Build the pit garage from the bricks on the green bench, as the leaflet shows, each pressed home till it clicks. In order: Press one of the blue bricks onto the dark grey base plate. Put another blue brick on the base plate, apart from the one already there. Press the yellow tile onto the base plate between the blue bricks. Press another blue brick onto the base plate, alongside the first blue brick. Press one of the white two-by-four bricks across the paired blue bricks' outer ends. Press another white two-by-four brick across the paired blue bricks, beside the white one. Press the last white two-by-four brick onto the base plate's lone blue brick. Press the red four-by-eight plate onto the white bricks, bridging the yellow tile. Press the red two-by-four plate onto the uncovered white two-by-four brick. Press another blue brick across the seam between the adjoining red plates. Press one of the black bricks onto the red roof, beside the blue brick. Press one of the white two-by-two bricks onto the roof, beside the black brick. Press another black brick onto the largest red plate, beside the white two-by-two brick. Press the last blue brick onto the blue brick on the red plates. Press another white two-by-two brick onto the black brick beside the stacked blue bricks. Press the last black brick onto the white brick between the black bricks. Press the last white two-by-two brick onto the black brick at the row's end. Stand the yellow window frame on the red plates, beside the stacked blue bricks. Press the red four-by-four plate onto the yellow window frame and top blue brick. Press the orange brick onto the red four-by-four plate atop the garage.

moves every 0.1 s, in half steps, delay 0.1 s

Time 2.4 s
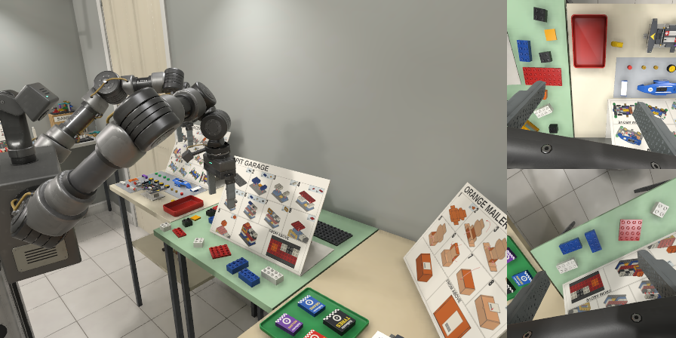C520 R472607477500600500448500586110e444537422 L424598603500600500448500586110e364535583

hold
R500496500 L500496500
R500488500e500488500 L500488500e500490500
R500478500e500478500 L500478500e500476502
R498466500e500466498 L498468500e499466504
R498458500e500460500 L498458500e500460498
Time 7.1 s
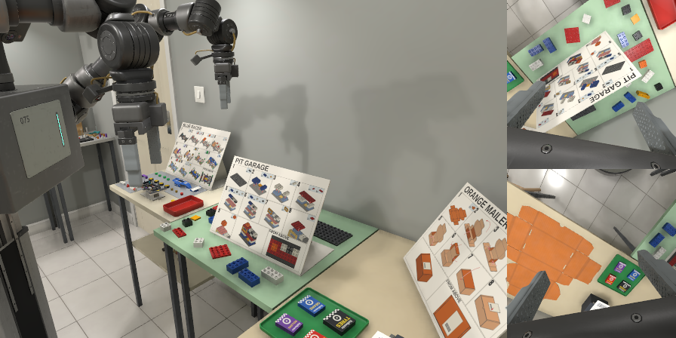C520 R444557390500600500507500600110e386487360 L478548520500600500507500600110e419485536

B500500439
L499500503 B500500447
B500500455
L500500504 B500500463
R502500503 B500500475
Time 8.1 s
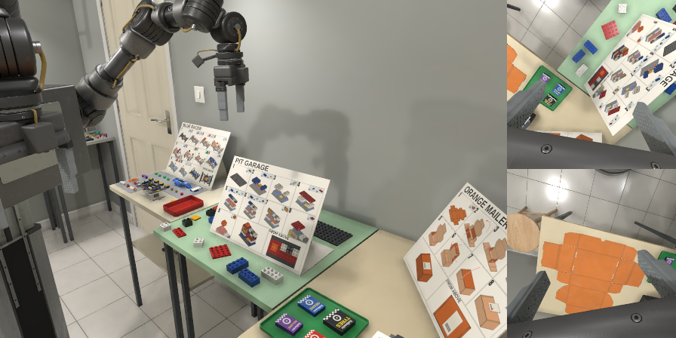C520 R420556363500600500532500595110e362487348 L484547481500600500532500595110e433485514

R508504494 B536500501
B544500500
B552500500
B557500500
B561500500
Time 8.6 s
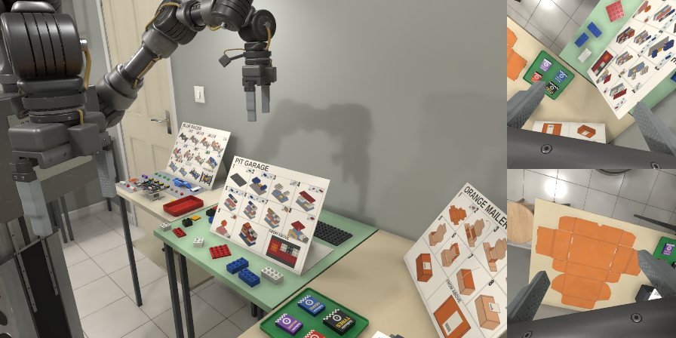C520 R442556355500600500531500595110e386487340 L507547474500600500531500595110e457485506

B563500500
B564500500
B563500501
B562500501
B556500500
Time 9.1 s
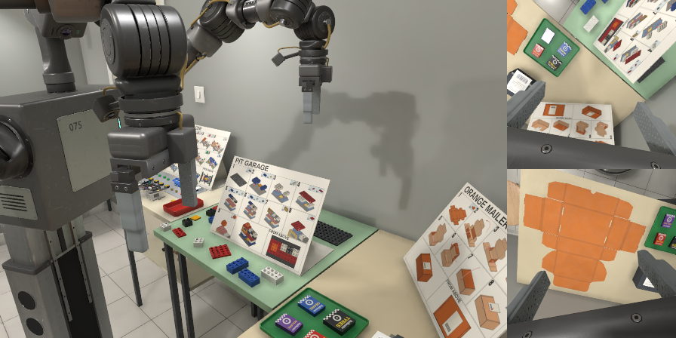C520 R476557345500600500531500595110e419486329 L541548463500600500531500595110e489485495

B552500500
B544500500
B535500500
B527500500
B517500500
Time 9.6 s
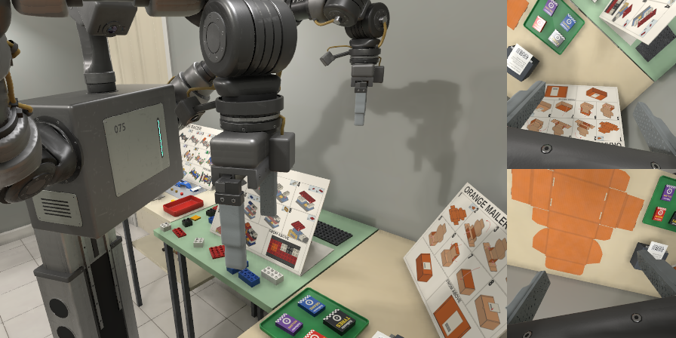C520 R500557337500600500531500595110e440486322 L564548455500600500531500595110e511485488

hold
B501500505
B499500513
B499500522
R505500504 B500500530
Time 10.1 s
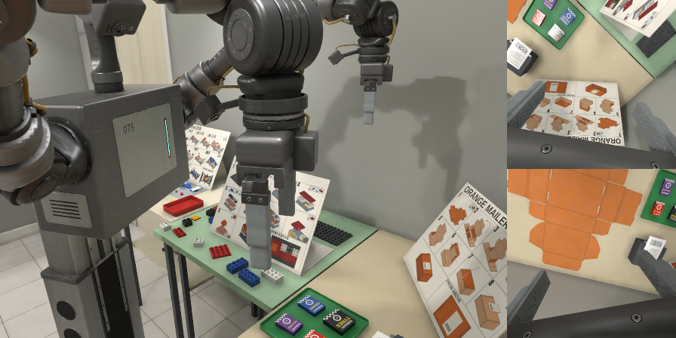C520 R504556338500600500529500596110e446486323 L566547458500600500529500596110e511485491

L505502504 B500500540
B500500548
L499500506 B500500554
R498498504 B500500560
B500500566
